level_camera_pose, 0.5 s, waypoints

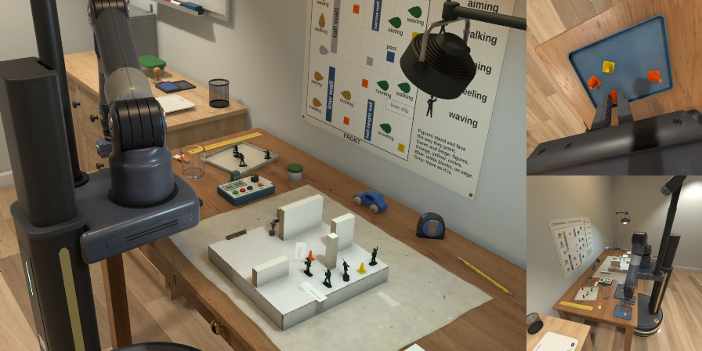R -443 834 1641, 1 100 -1, 86 0 51, 13. Base. Camera 861, 1 45 89, 100 -2 0
R389709660501600499586500551013 B500500500

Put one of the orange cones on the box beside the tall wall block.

R390709660501600499586500551007
